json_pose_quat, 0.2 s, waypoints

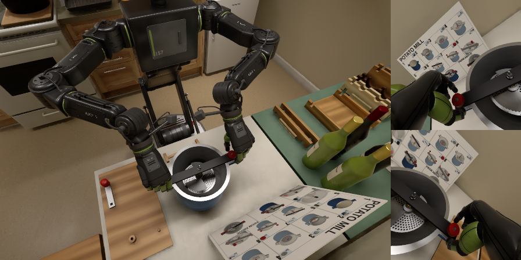R 611 -213 176, 0 0 -100, 99 10 0, 23, tips 15 21 124, 16 72 125, 7 44 74, -10 40 66, -22 39 59. L 617 32 177, 0 0 -100, -100 -8 0, 23, tips 15 -21 124, 15 -73 126, 6 -43 74, -10 -40 66, -22 -39 59. Base. Camera 849 -214 759, -53 24 -81, 41 91 0
{"right": {"position": [0.611, -0.213, 0.176], "rotation": [0.000, 0.670, 0.742, -0.001], "gripper": 0.023, "thumb": [0.015, 0.021, 0.124], "index": [0.016, 0.072, 0.125], "middle": [0.007, 0.044, 0.074], "ring": [-0.010, 0.040, 0.066], "little": [-0.022, 0.039, 0.059]}, "left": {"position": [0.617, 0.032, 0.177], "rotation": [0.001, 0.736, -0.677, 0.002], "gripper": 0.023, "thumb": [0.015, -0.021, 0.124], "index": [0.015, -0.073, 0.126], "middle": [0.006, -0.043, 0.074], "ring": [-0.010, -0.040, 0.066], "little": [-0.022, -0.039, 0.059]}, "base": [0.000, 0.000, 0.000]}

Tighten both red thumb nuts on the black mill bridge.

{"right": {"position": [0.612, -0.214, 0.176], "rotation": [-0.001, 0.525, 0.851, 0.005], "thumb": [0.015, 0.020, 0.124], "index": [0.015, 0.072, 0.125], "ring": [-0.010, 0.040, 0.065], "little": [-0.021, 0.039, 0.060]}, "left": {"position": [0.617, 0.031, 0.176], "rotation": [0.002, 0.847, -0.532, -0.001], "middle": [0.006, -0.044, 0.073], "ring": [-0.010, -0.040, 0.065], "little": [-0.021, -0.039, 0.059]}}
